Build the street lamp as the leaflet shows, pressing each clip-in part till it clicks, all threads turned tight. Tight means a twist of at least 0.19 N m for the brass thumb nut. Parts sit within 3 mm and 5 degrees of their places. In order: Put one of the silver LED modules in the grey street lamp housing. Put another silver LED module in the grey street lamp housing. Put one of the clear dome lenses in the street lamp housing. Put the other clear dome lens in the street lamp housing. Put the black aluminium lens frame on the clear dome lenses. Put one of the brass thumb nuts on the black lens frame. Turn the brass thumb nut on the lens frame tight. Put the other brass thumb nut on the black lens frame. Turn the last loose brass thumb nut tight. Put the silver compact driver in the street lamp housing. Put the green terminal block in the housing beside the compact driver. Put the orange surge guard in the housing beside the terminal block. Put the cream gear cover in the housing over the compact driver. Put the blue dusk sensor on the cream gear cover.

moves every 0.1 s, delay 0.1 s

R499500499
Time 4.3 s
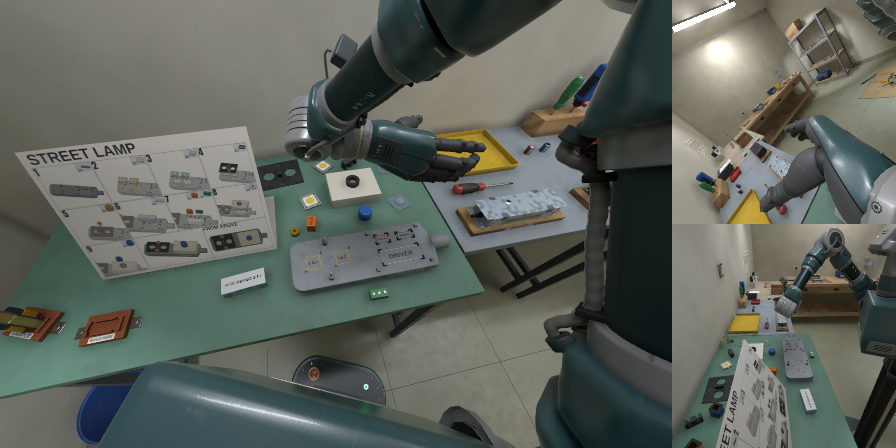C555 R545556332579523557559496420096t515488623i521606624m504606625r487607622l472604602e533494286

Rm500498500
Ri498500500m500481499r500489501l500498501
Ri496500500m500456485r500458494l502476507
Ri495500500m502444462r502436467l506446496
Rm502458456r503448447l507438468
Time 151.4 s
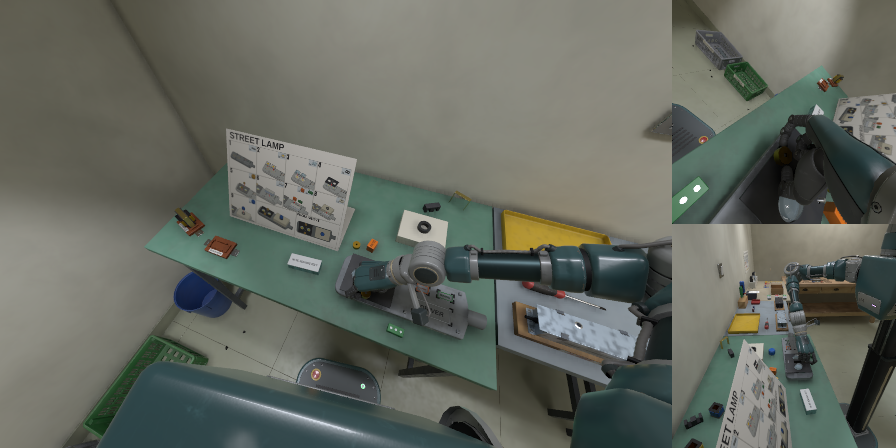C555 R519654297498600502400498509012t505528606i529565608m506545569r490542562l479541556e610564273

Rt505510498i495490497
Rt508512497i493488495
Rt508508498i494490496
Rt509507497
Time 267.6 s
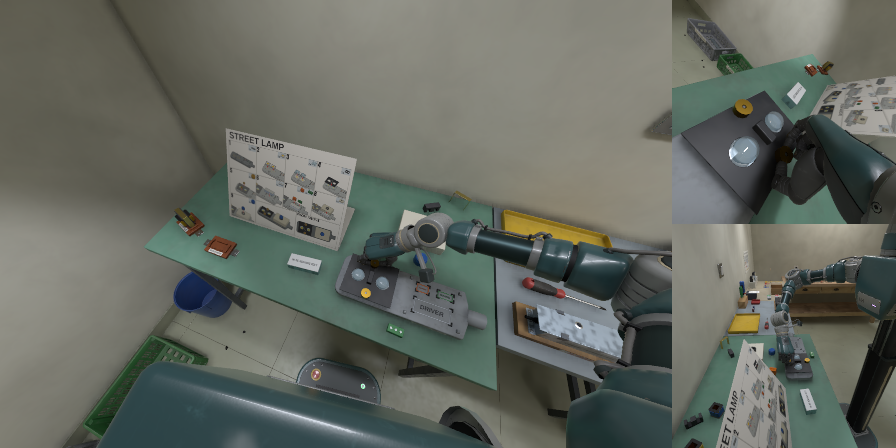C555 R527654319499600504400498509010t518530607i519564609m507545569r490542561l478541556e609572271

Rt500497500
Rt496498500i503503500
Rt491500500i509500500
Rt488502500i512497500
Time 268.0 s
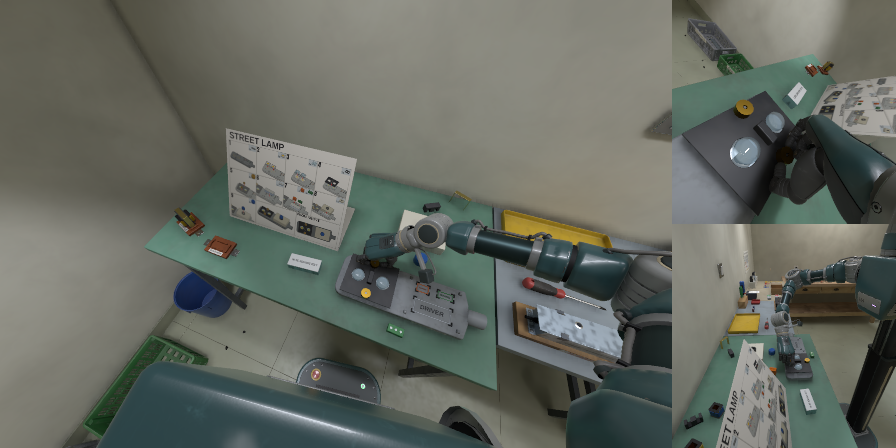C555 R527654319499600504400498509014t519527606i518568608m507545569r490542561l478541556e609572271

Rt490503500i510495500
Rt496505500i503493499
Rt503510498i497490497
Rt507513497i494488496
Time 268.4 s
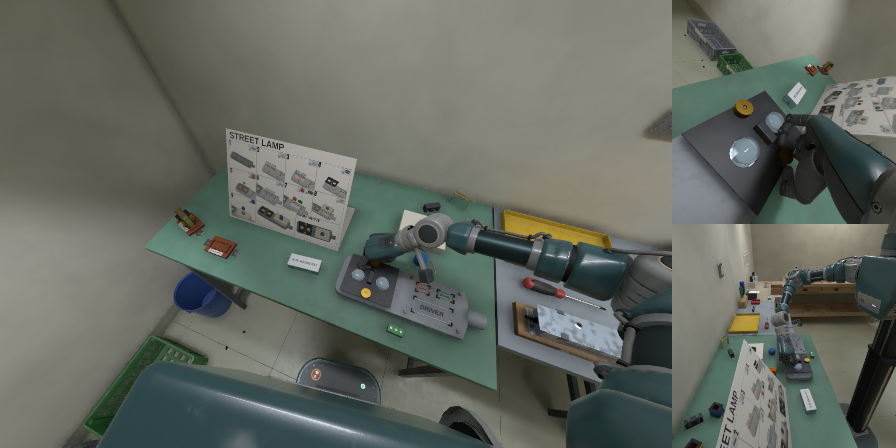C555 R527654319499600504400498509010t506530606i530563608m507545569r490542561l478541556e609572271

Rt508509497i494491496
hold
Rt509508496
Ri494491495
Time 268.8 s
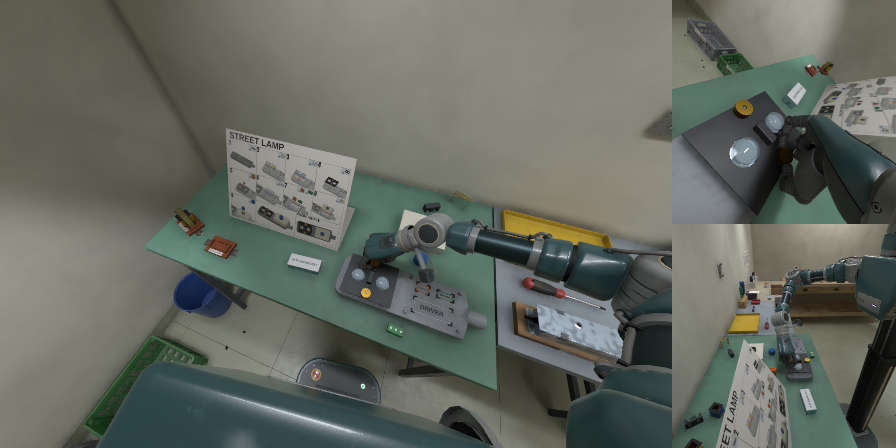C555 R527654319499600504400498509006t508532607i528561608m507545569r490542561l478541556e609572271

Rt509509495
Rt509509495i494490494
Rt508509495
Rt507510494i496489494
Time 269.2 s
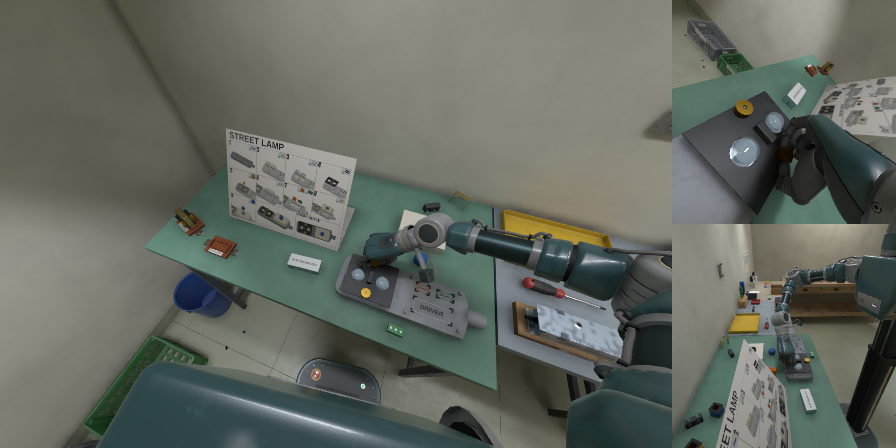C555 R527654319499600504400498509008t513532607i523564609m507545569r490542561l478541556e609572271

Rt507510495
Rt504509496i499489495
Rt504504497i500495497
Rt504498499i500502499
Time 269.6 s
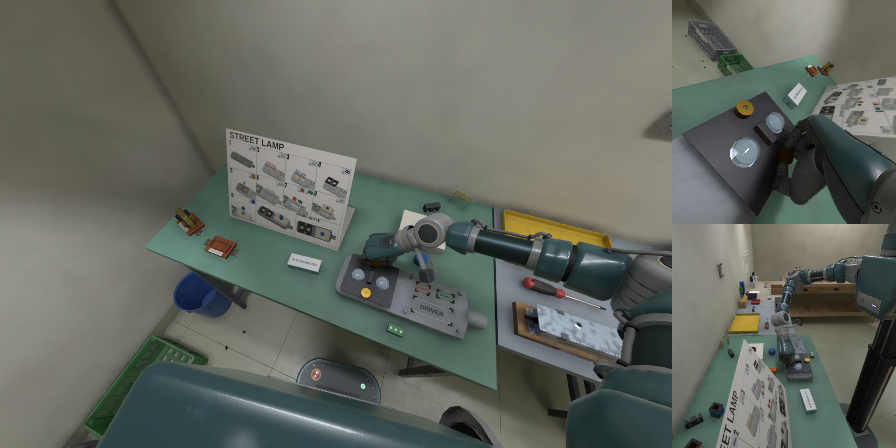C555 R527654319499600504400498508010t515530607i518564609m507545569r490542561l478541556e609572271

Rt504497500i499504500
Rt502497500
Ri500503500
Rt499499500i501502500
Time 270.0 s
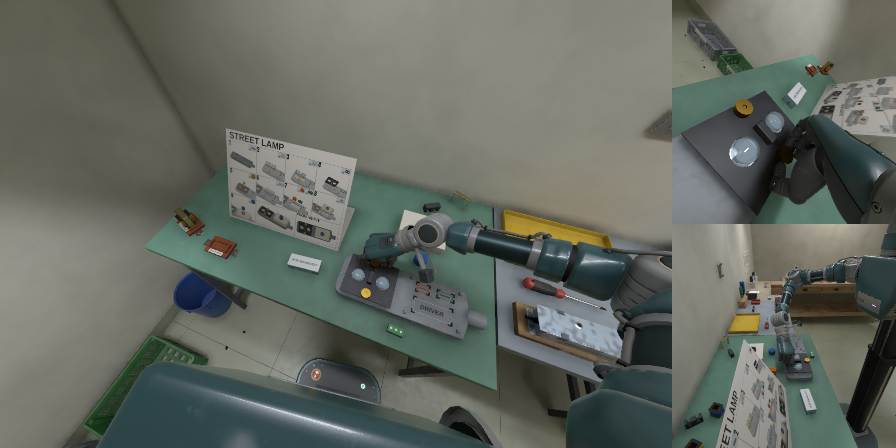C555 R527654319499600504400498509014t519527607i517567608m507545569r490542561l478541556e609572271

hold
Ri499500500m500500501
Rt499498500i499500500m500499504r500498503l501499502
Rm500499504l501499503
Rm500499504r500498503l501499503
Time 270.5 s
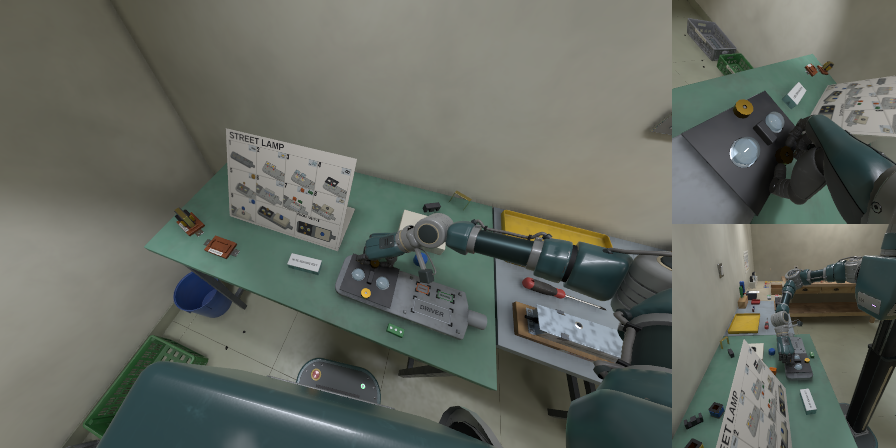C555 R527654319499600504400498509016t518526607i517569608m507544571r490542562l478540556e609572271

R499499499498500500500r500500502
R499499499496500500500t500502500i500497500r500500502
R499499499496500500500t500505500i501495500
Ri501495500
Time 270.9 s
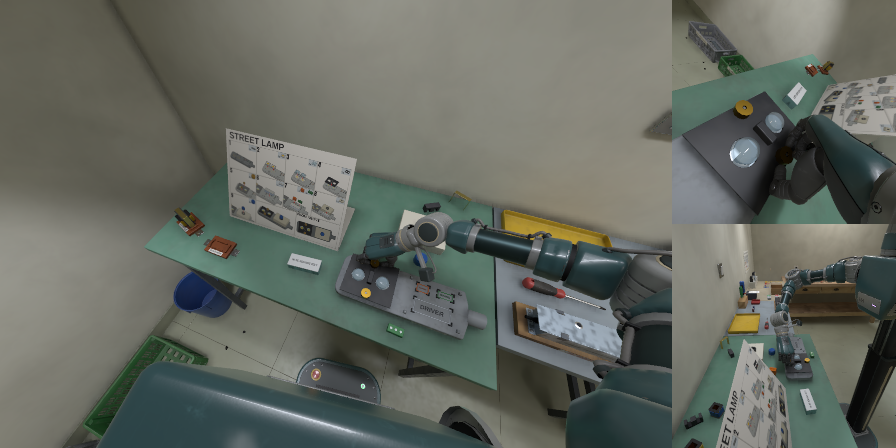C555 R527654319499600502400498509016t517525607i517568608m507543575r490540565l479539559e609572271

Rt500504500i501495500
Rt500501500i500500499
Rt500503498i501494497m500500499r500500499l500500499
Rt501509496i502489494m500500497r500500497l500500497
Rt501514493i503484491
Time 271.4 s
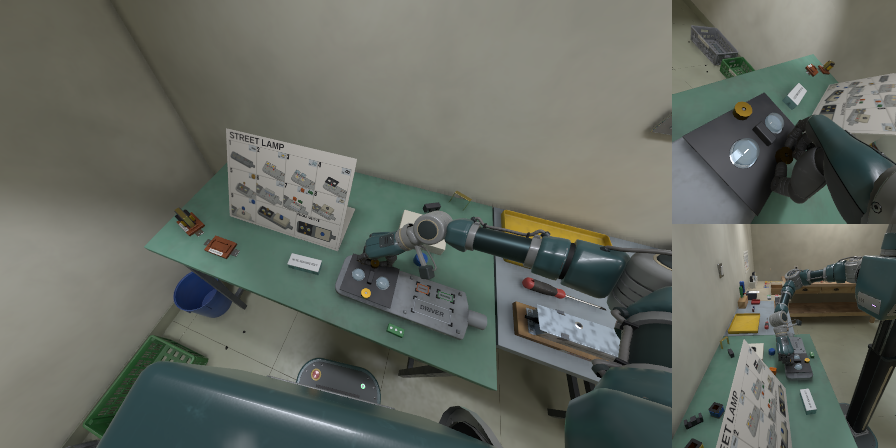C555 R528654319499600500400499509011t517529607i518565608m507543575r490540566l479539559e609573271

Rm500500497r500500497
Rt502515493i503483491m500500497r500500497l501501498
Rm500500497l501501498
Rm500500497r500500497l501501498
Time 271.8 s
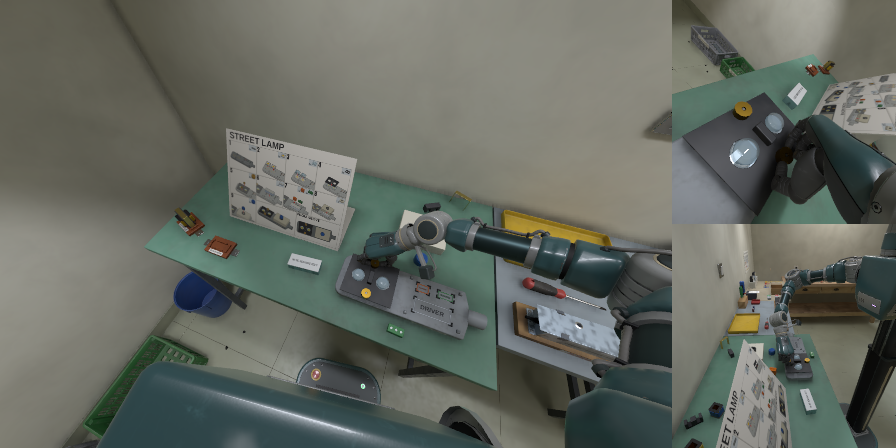C555 R528654319499600500400499509010t517530606i518565608m507544570r490540562l479540556e609573271

Ri503482491m500500497r500501497l500500498
hold
R499500499500502500500m500500497r500501497l500500498
R499500499500505500500
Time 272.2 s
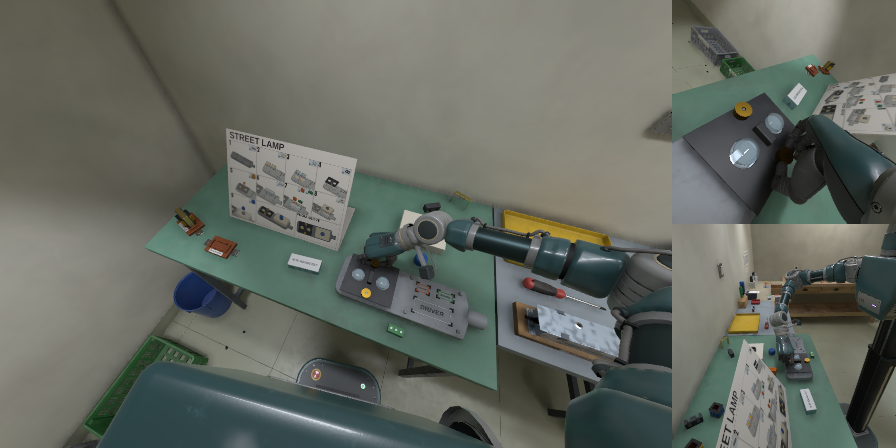C555 R528654319499600500400499509010t517530606i517564608m507544567r490541559l479540553e609573271

R500500499500507500500m500500497r500501498l500501498
R500500499500509500500
R500500499500509500500
R500500499500509500500m500501499r499502499
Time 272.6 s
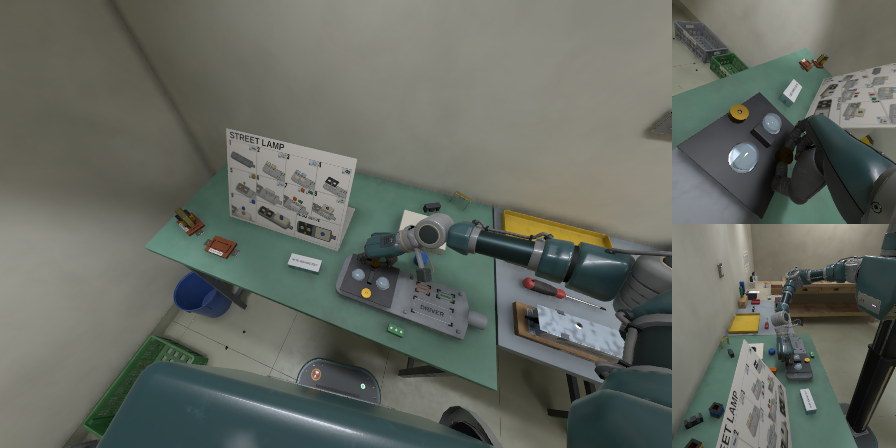C555 R528654319498600500402498519010t517530606i518564608m507544564r490542556l478541551e610572270

R500500499500509500500
R500500499500509500500e502494499
R500500499500508500500
R500500499500506499500
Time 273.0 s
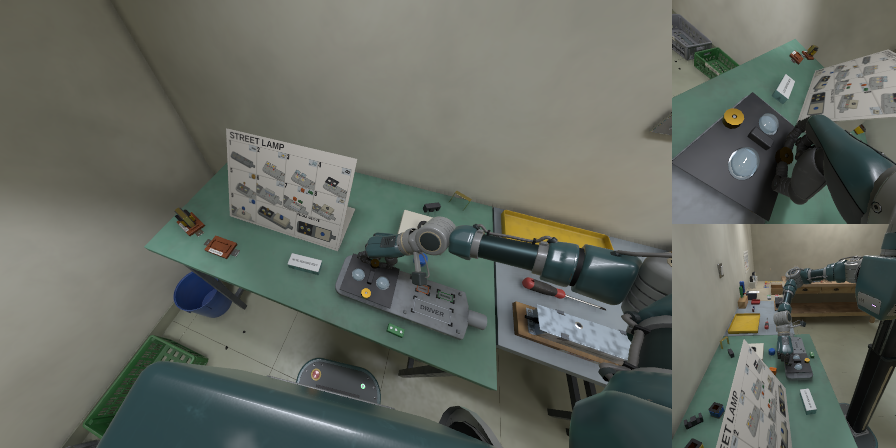C555 R528654319498600500405498530010t517530606i518564609m507545563r490543556l478541551e611571269

R500500499500505499500
R500500499500504500500
R500500499500504500500
R500500499500503500500
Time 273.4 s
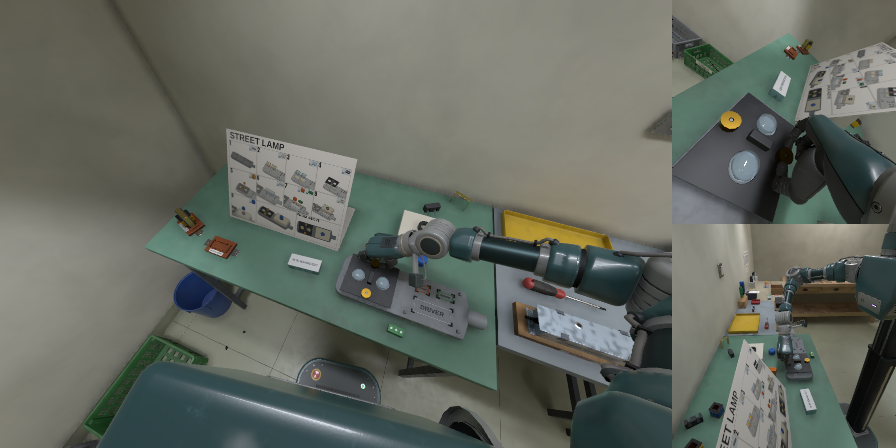C555 R528654319498600500407498536010t517530606i518565609m507545563r490543556l478541551e611570269

R500500499500503500500
R500500499500504500500
R500500499500504499500
R500500499500503499500
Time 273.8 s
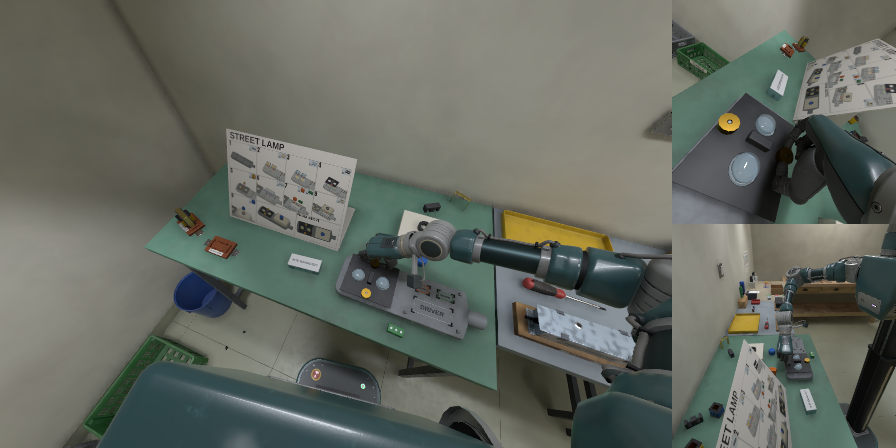C555 R528654319498600500408498540010t516530606i518565609m507545563r490543556l478541551e611570269

R500500499500503500500
R500500499500504500500
R500500499500504500500
R500500499500504499500
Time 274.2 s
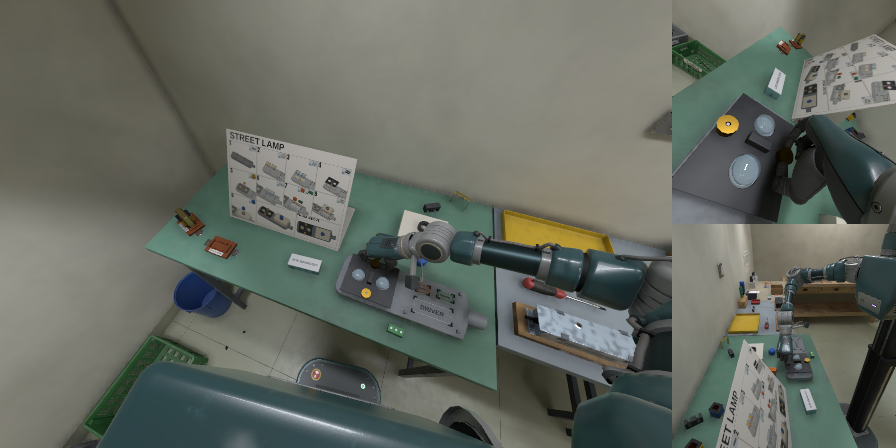C555 R528654319498600500410498543010t516530606i518565609m507545563r490543556l478541551e612570268

R499500499500499500500
hold
R499500499500499500500
hold
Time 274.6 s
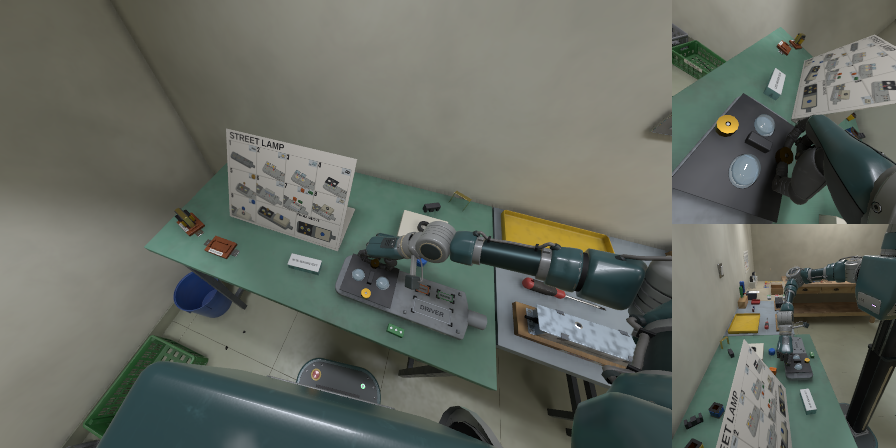C555 R528654319498600500409498542010t517530606i518564609m507545563r490543556l478541551e611570268

hold
R499500499500503500500
R499499499500505500500
hold
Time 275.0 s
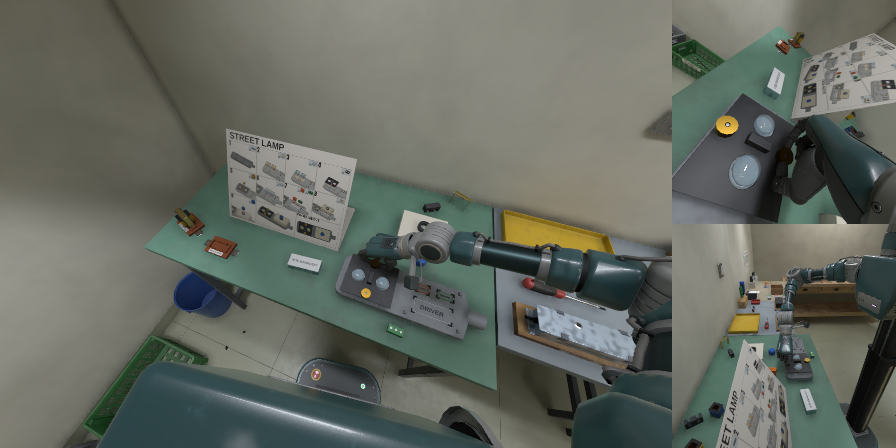C555 R527654319498600500410498544010t516530606i518564609m507545563r490543556l478541551e611571268

hold
hold
R499500499500503500500t505515493
R499500499500506500500
hold
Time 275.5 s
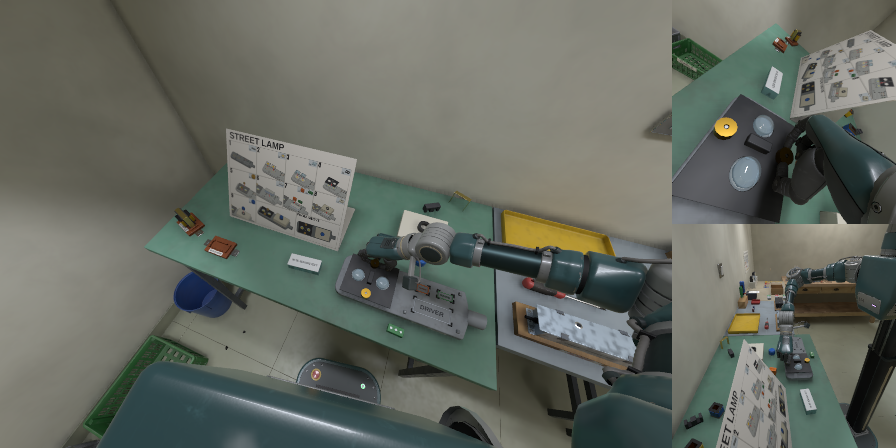C555 R527654319498600500412498547010t516529606i518564609m507545563r490543556l478541551e612571267

hold
hold
R499500499500503500500
R499500499500505500500
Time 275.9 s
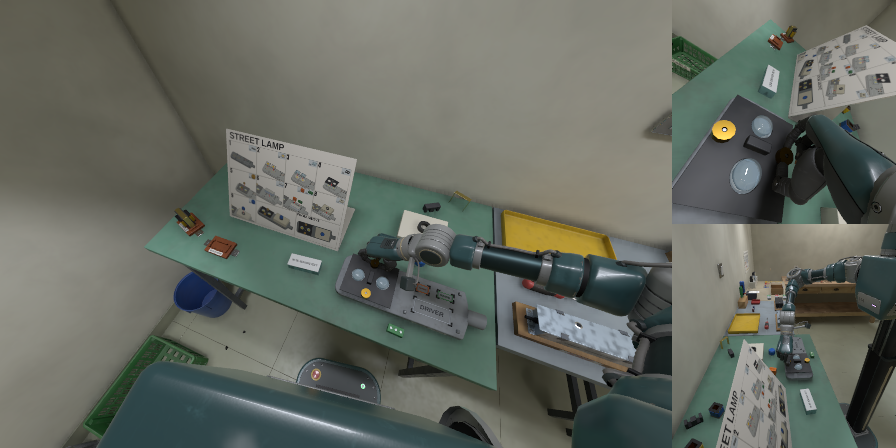C555 R527654319498600500414498550010t516529606i518564609m507545563r490543556l478541551e612572266

R499500499500505500500
hold
hold
hold
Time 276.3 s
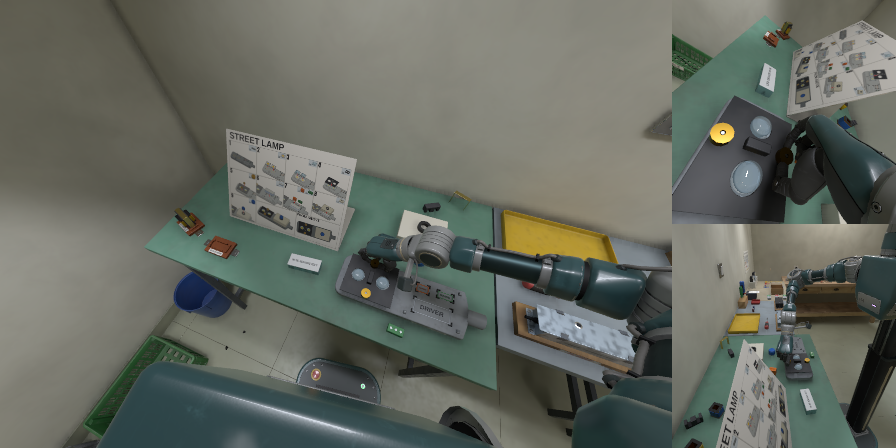C555 R527654319498600500416498554010t516529607i518564609m507545563r490543556l478541551e612573266

Rt503508497i501491496
Rt500501500i500499500
Rt500499500i500501500
Rt500498500i500502500
Rt500497500i500502500
Rt500496500i500503500
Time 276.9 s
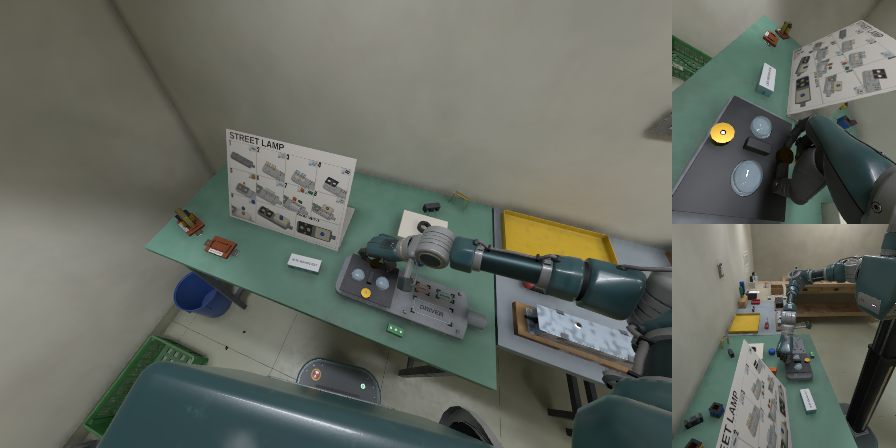C555 R527654319498600500416498554013t516528607i518566609m507545563r490543556l478541551e612573265

R499499499t500494500i499507499m500499504r500498504l500499502
Ri499506499m500498507r500499503l501498505
Ri499503499m500498507r500498507l500499504
Rt501499500m500500506r500500504
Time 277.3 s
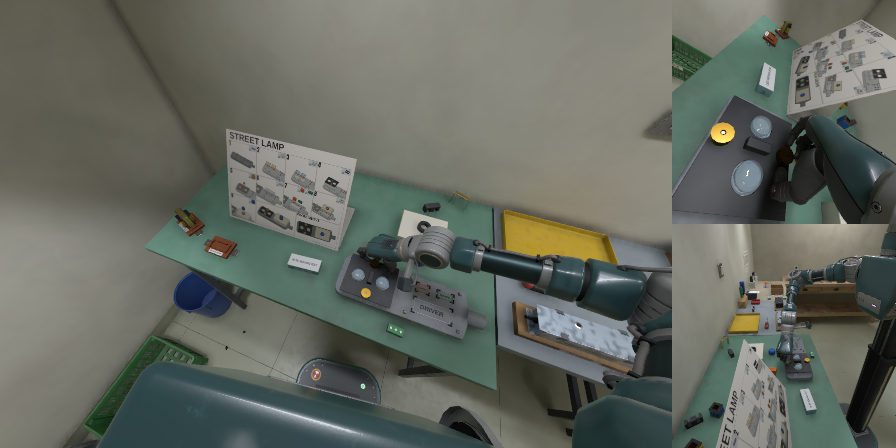C555 R528654319498600500416498555021t516522607i517572608m507543568r490542559l478540554e612573265

Rm500501505r500500504l500500502
Rr500500502
Rr500500502l501500502
Rr500500502l501500502
hold
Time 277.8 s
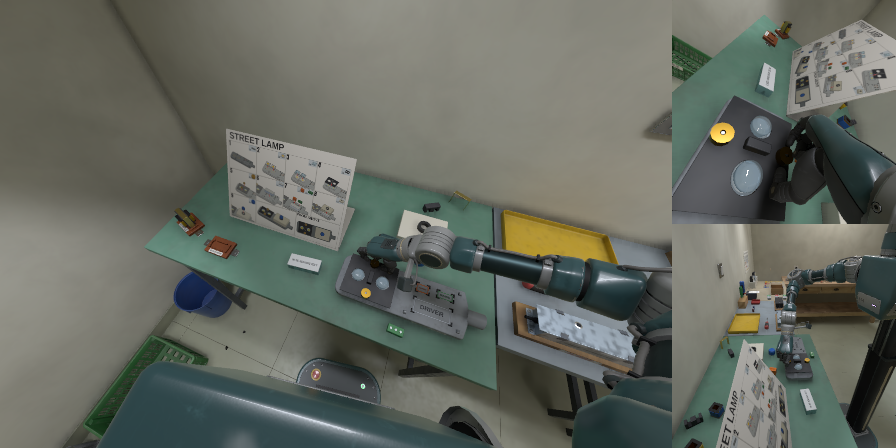C555 R528654319498600500416498555022t517521607i517572608m507544574r490541564l478540558e612573265

R498499499r500499501
R498493499r500499501l500499501
R499486499
R499481499
R499481499
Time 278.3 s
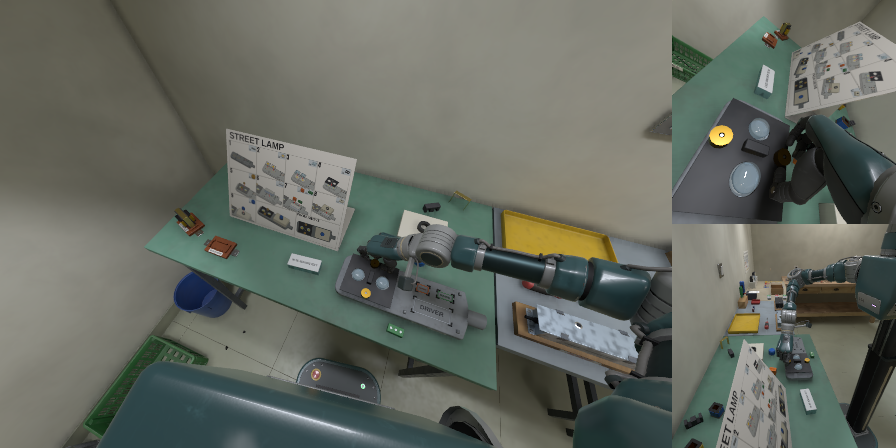C555 R527652319497600500416498555022t517521607i517572608m507544574r490540566l478539559e613572265

R498488499
R499495499
hold
hold
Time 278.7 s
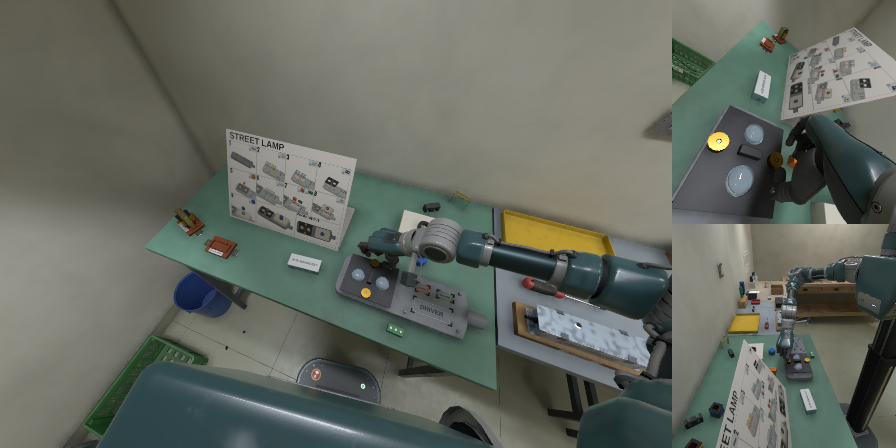C555 R528647319498600500416498555022t517521607i517572608m507544574r490540566l478539559e613570264

hold
Rt500500501i500501502m499500501
Rt501495508i500508510m499501512
Rt502484516i501520517m498511533
Rt499473516i504527514m499539547
Rt500473509i507523506m501559538
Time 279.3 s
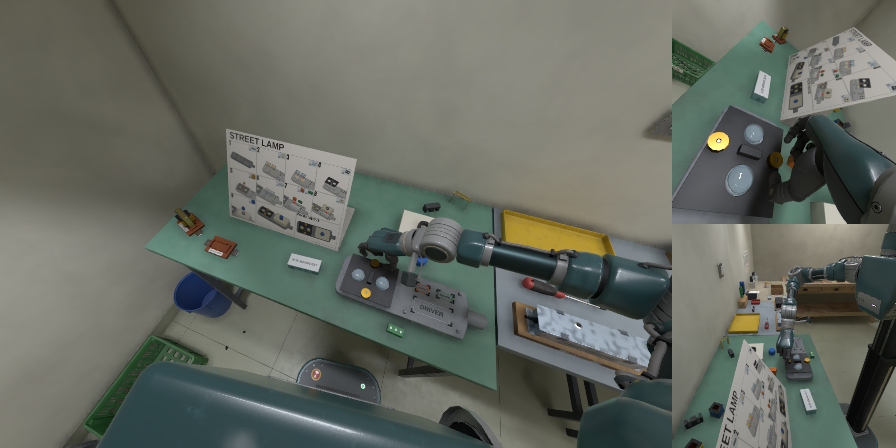C555 R528647319498600500416498555041t518512619i517587623m505547597r490540566l478539559e614570264

Rt497482501m502547519
Rt498492498i503505499m502529502
hold
hold
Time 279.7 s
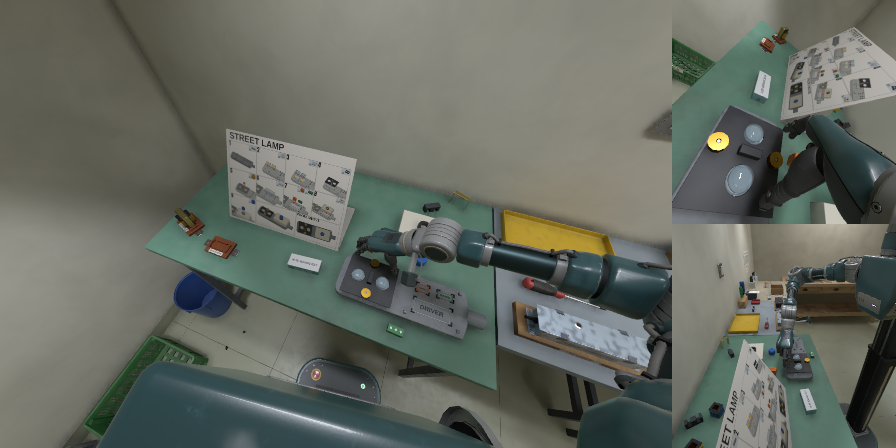C555 R528647319498600500416498555096t515489623i523605624m506603626r490540566l478539559e614570264

R498492499t500509501i500495501m500494500
R498484499t500514501i500490501m500488500
R498475499t500515501i500488501m500487500e503486499
R499474499t500512500i501488500m500488500e503484499
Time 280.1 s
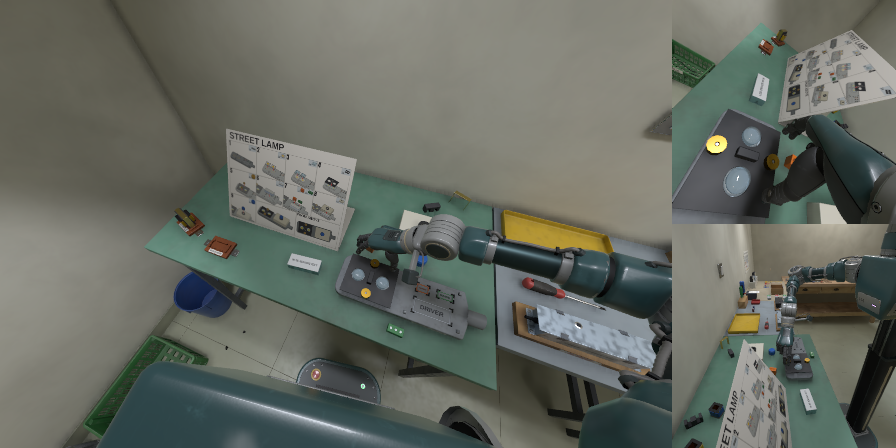C555 R527643319498600500416498555084t515499624i523598626m506597625r490540566l478539559e614569264

R499477500t500506500i501489500m500489500
R499484499t500506500i500496500m500495500
R499491499i500496500m500496500
Rt500505500i500499500m500499500
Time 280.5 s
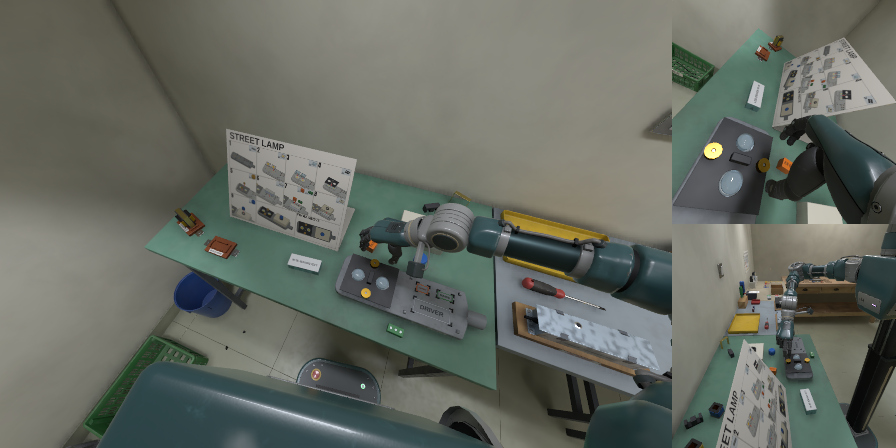C555 R528635319498600500416498555064t515508624i524587626m506586625r490540566l478539559e615564264

Rt500513499i500494500m500494499r500500498l501501498
Rt499500500i499500500m500499500r501500500l501500500
Rt500497500i500499500r500500501
Rr500500501 B499502499
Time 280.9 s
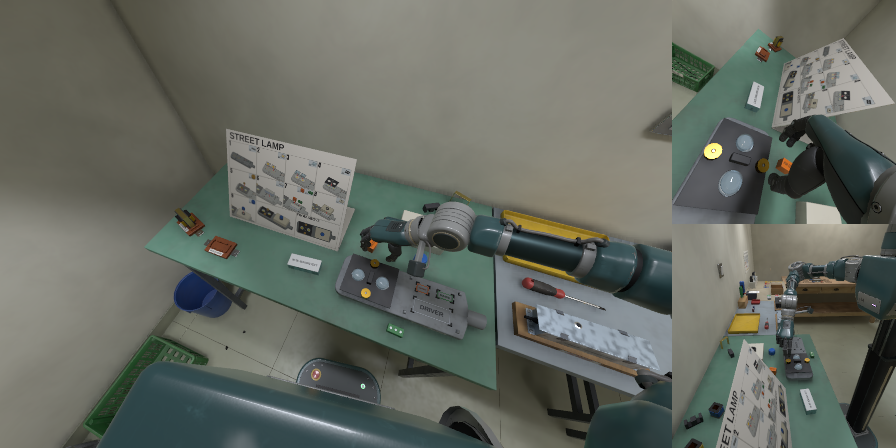C555 R528635319498600500416498555054t515515624i523584626m506582625r490540565l479539559e615563263

Rt500497500 B496509494
B492519487
B488531480
B484541474
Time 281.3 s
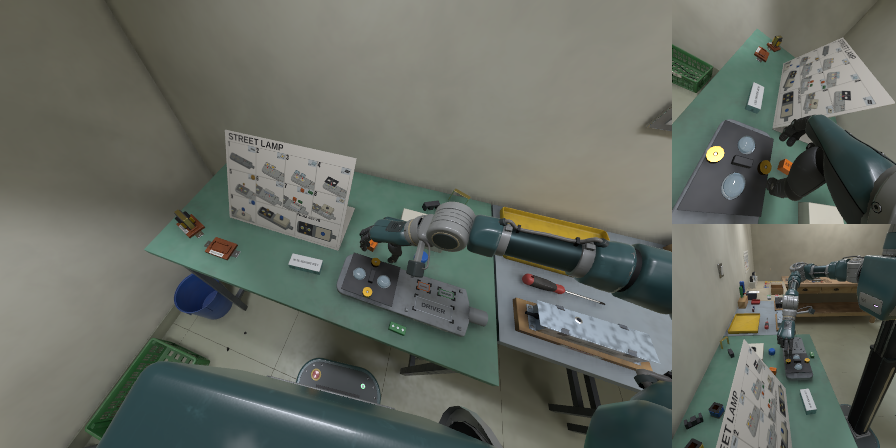C555 R527635318497600500416498555059t515510624i524584626m506584625r490540566l479539559e615563264

B481549468
B478556463
B477562460
B475566458
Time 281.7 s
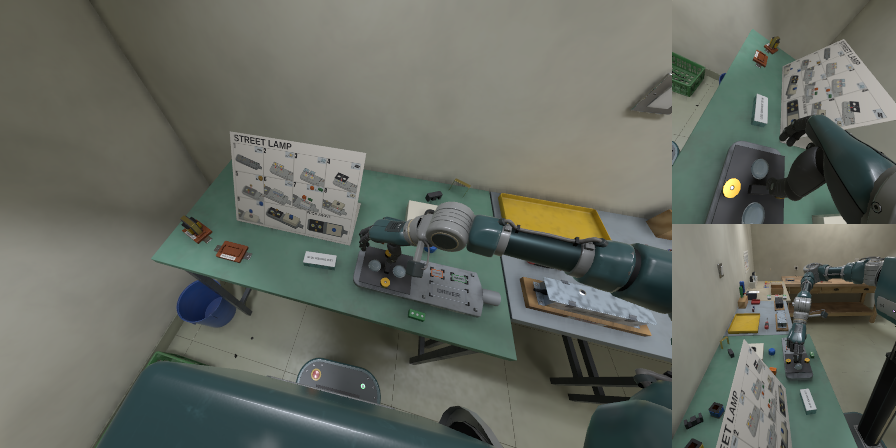C555 R527635319498600500416498554059t515510624i524584626m506584625r490540566l479539559e617563266

B475568456
B475568455
B475567456
B476564458
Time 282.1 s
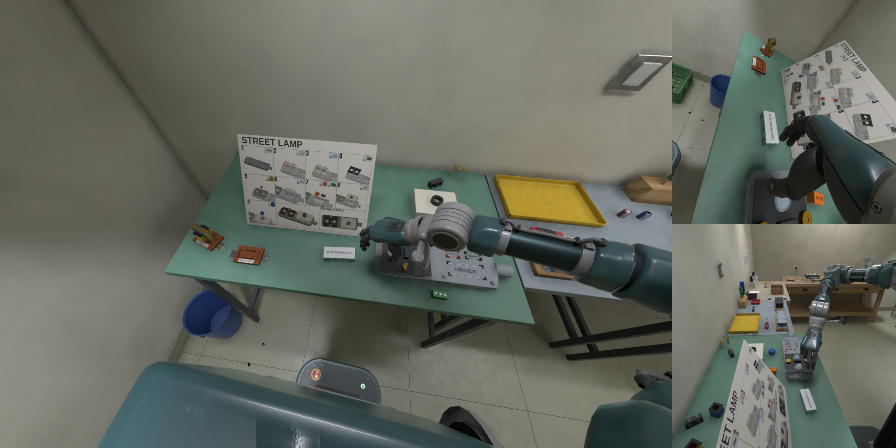C555 R527635319498600500416498555059t515510624i524584626m506584625r490540566l479539559e618563267

B477560461
B480553465
B483545470
B486536476
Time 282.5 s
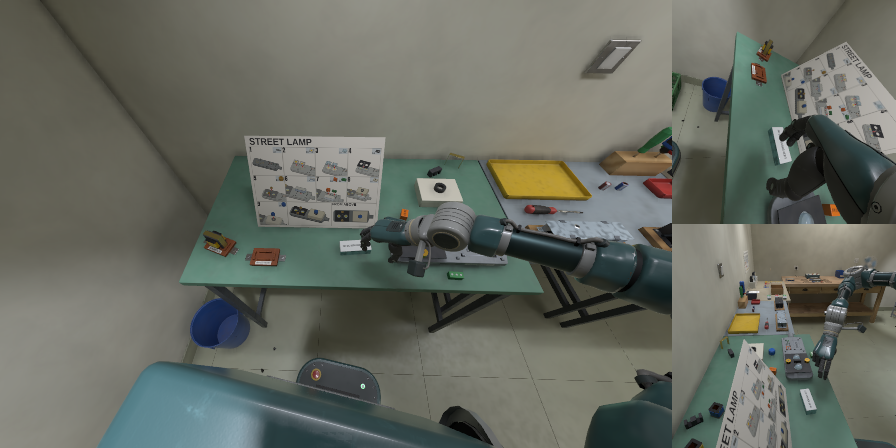C555 R528635319498600500416498555059t515510624i524584626m506584625r490540566l479539559e618563266

B490527482
B493516489
hold
hold
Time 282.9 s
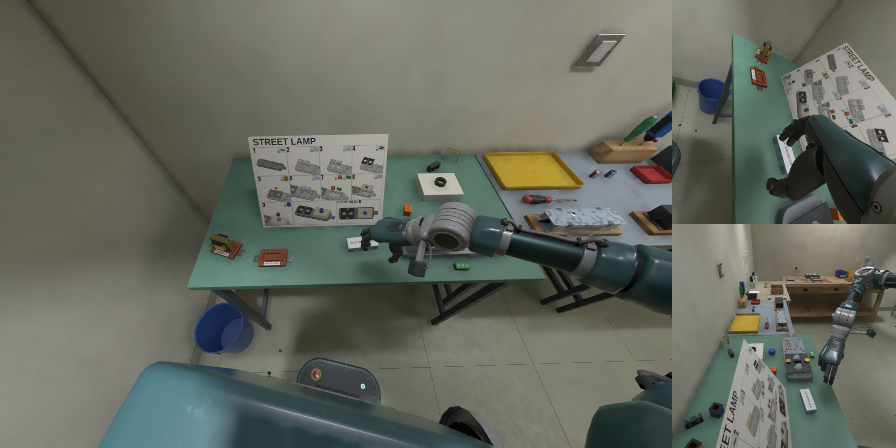C555 R528635319498600500416498555059t515510624i524584626m506584625r490540566l479539559e617563264

hold
hold
hold
hold
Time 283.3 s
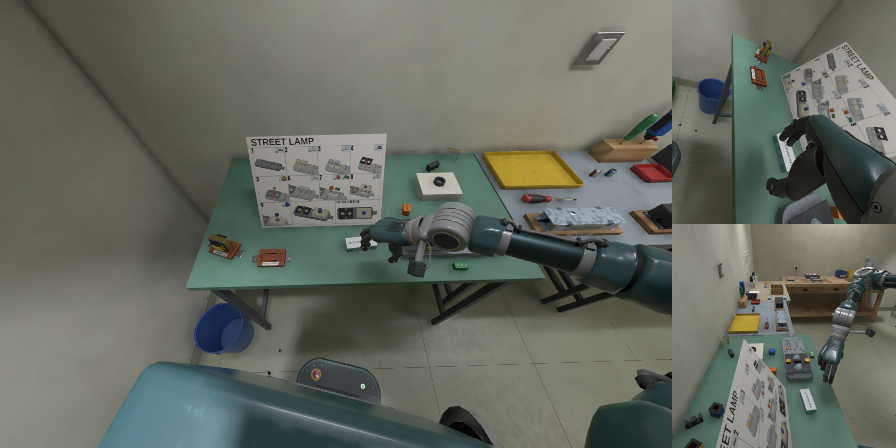C555 R527635319498600500416498555059t515510624i524584626m506584625r490540566l479539559e615563263

hold
hold
hold
R498504508
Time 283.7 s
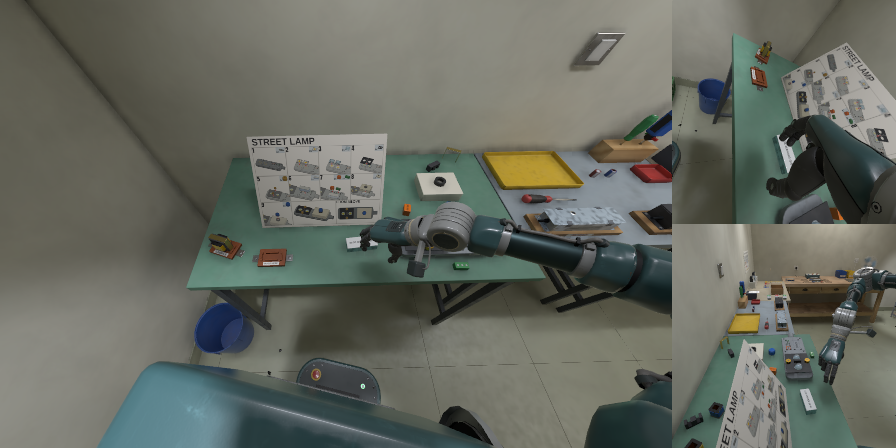C555 R528635319498600500416498555059t515510624i524584626m506584625r490540566l479539559e615563264

R497507516500501500500
R497508518497507502500
R498507515495513504500
R499506512494516505500
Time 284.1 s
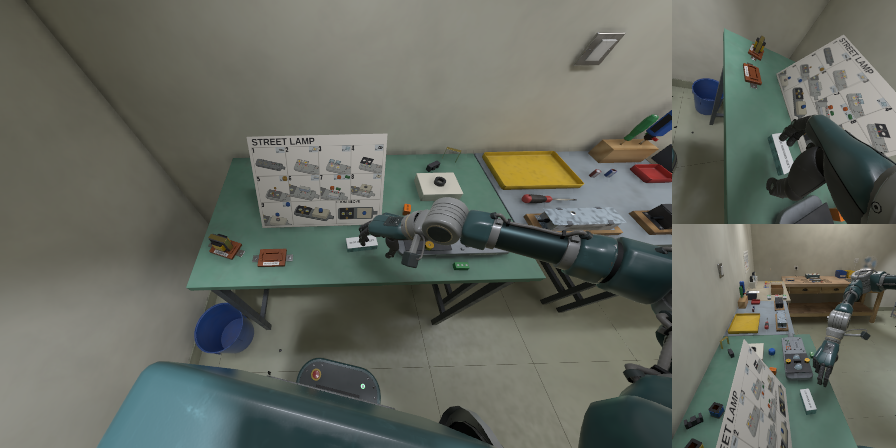C555 R527637324496600498420498559059t515510624i524584626m506584625r490540566l479539559e613565267

R500506512494517505500
R499506512494517506500
R499506512494517506500
R499506511495517506500
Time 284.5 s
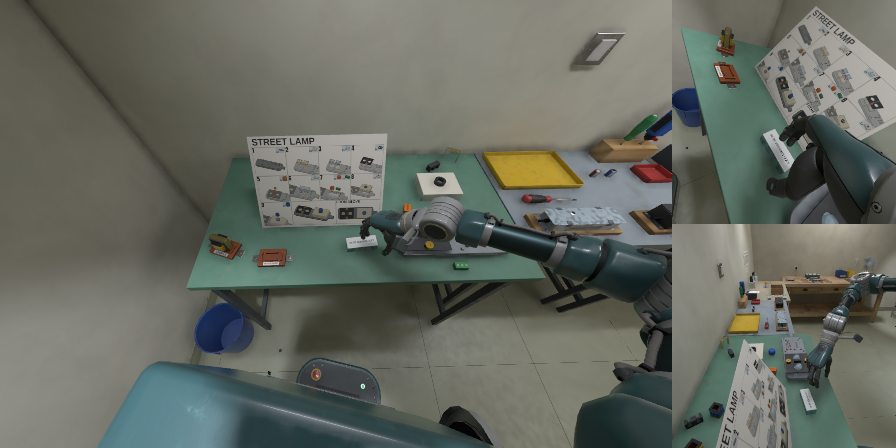C555 R527640329487599491436498576059t515510624i524584626m506584625r490540566l479539559e612568268

R500506511495517507500
R500507510496517507500
R500507511496517507500e498511498
R499507510497517508500e498510498
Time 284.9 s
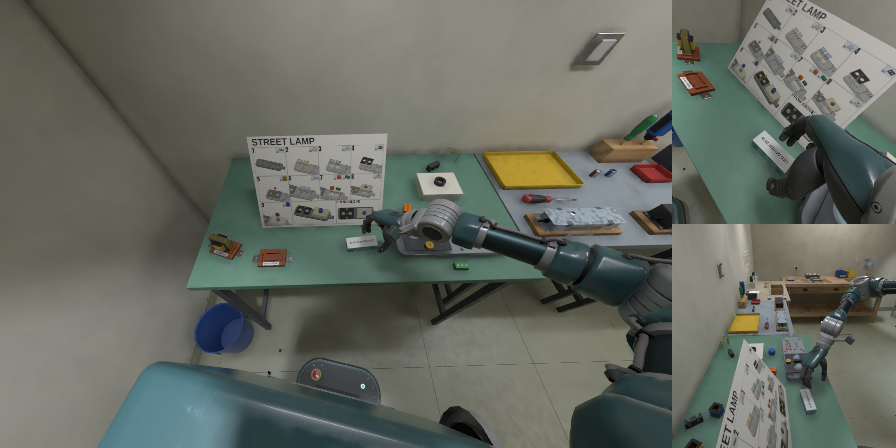C555 R526642334475596488455499590059t515510624i524584626m506584625r490540566l479539559e611573267

R499508510497517508500e498512497
R499509509498517508500
R499509509498516507500
R499510508499512505500
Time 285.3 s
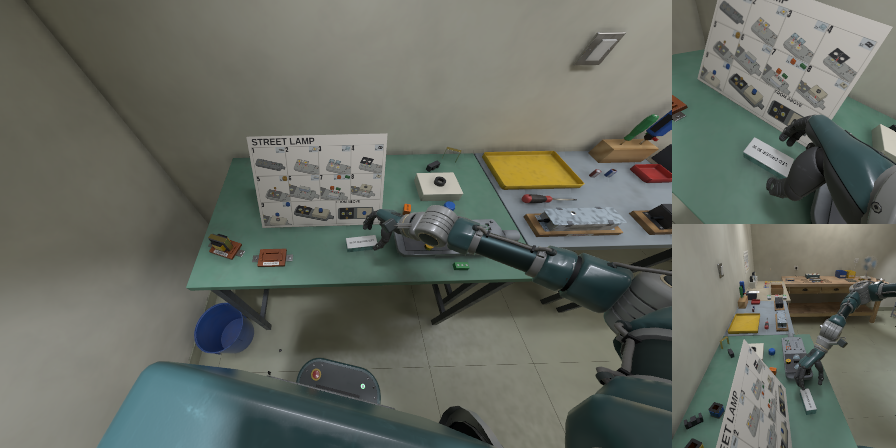C555 R526645338462592492478500598059t515510624i524584626m506584625r490540566l479539559e610578266

R499510507499507503500
R498507504
hold
hold
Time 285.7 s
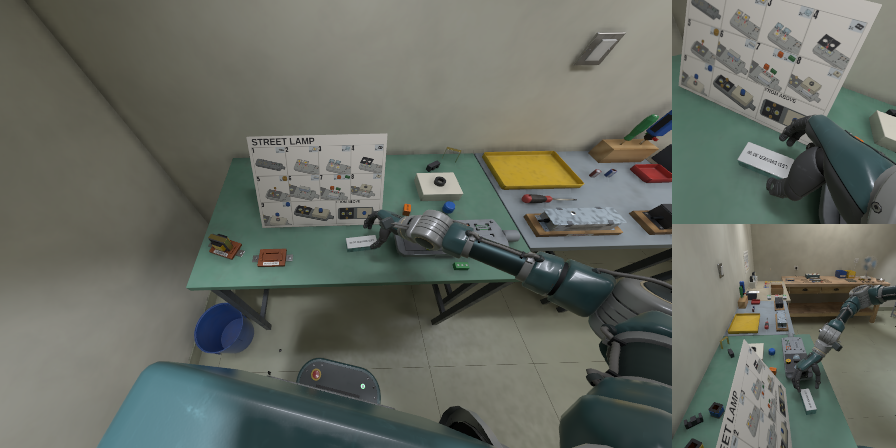C555 R526649341458591494487500599059t515510624i524584626m506584625r490540566l479539559e608583266

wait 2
R495506500
R491513500
R487519499
R488519499501500500500
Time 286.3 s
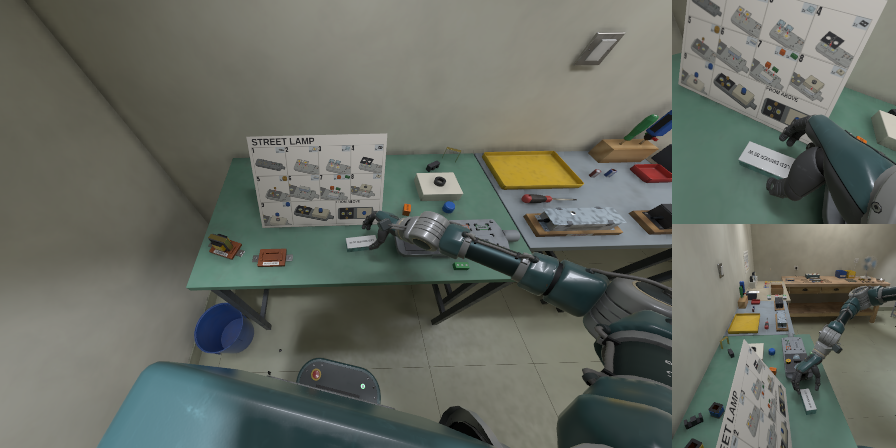C555 R524651341458591494486500599059t515510624i524584626m506584625r490540566l479539559e607585266

R490517499
R493513499
R495507498
R497502499
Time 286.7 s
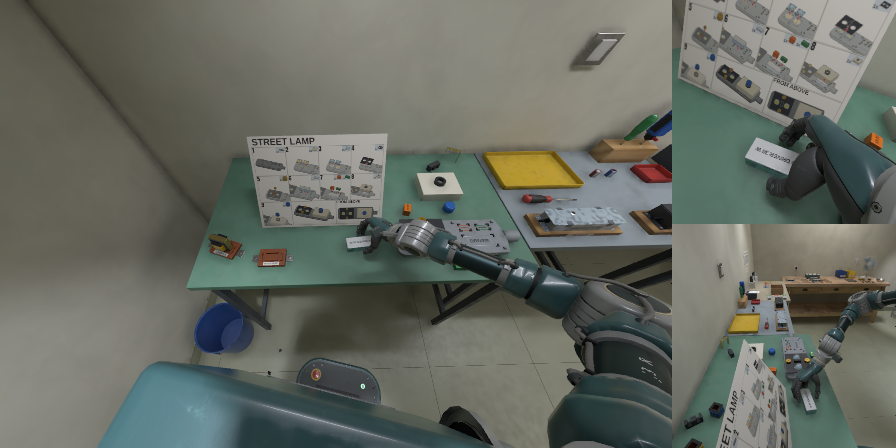C555 R521658341458591495486500599059t515510624i524584626m506584625r490540566l479539559e604590267

R499500499
Rt500503500i500498500m500497500
Rt500505500i500496500m500495500
Rt500505500i500495500m500495500
Rt500505500i500495500m500495500
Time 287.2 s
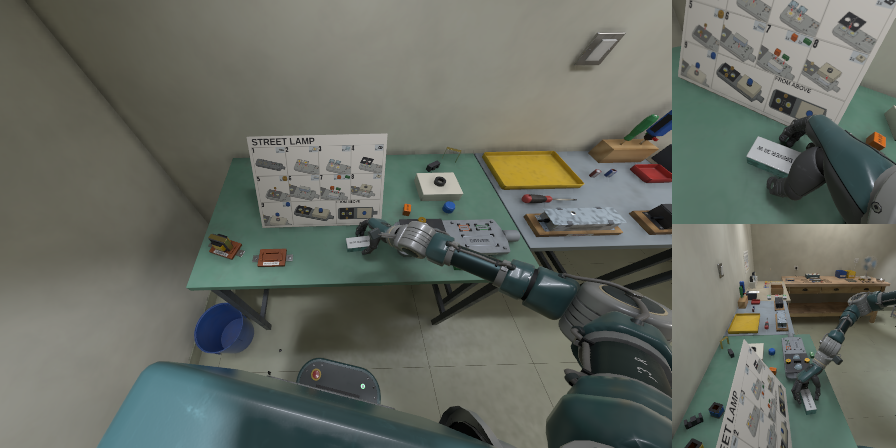C555 R520659341458591495486499599055t515512624i524582626m506581625r490540566l479539559e604591267

Rt500504500i500495500m500495500
Rt500504500i500495500m500495500
Rt500504500i500494500m500495500
Rt500504500i500494500m500495500
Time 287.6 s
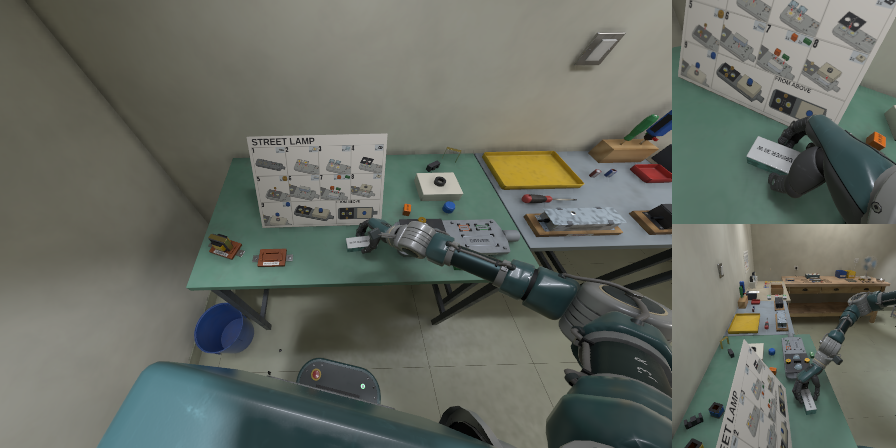C555 R520659341458591495486499599044t515517624i524576626m506575625r490540566l479539559e604591267

Rt500504500i500494500m500501500
Rt499500500i500499500m500499500
Rt500508499i499496499m500496499r500500499l500500499
Rt501516497i499492498m500492498r500500497l500500498
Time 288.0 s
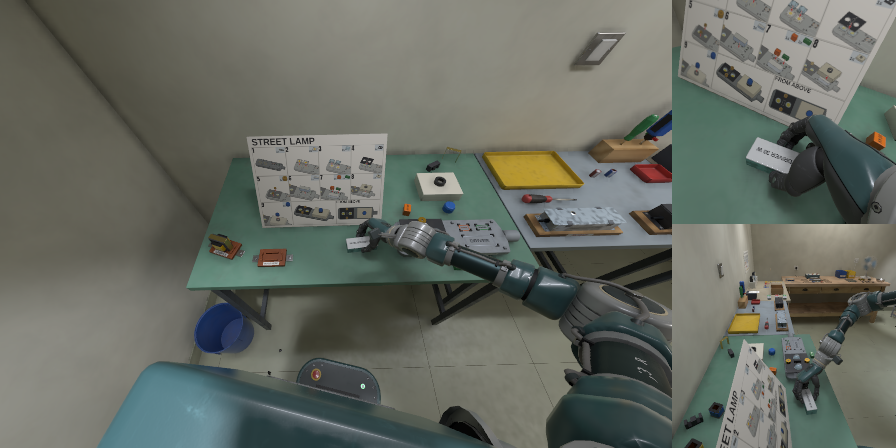C555 R520659341458591495486499599039t515519625i524572626m506573625r490540566l479539559e604591267

Rt502521495i499490497m500490497l501500497
Rr500500497
Rt502520495i499489498m499489497r500500497l501501497
Rr500500497
